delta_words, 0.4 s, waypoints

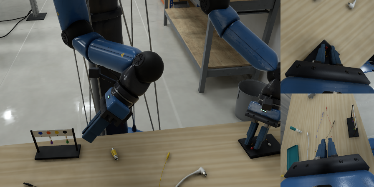R -134 471 480, -66 68 -30, -18 24 95, 10. L 342 615 581, -32 85 -42, -72 7 69, 19. Base. Camera 644, -1 59 81, 100 1 0

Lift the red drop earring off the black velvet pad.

L right 0 close 7
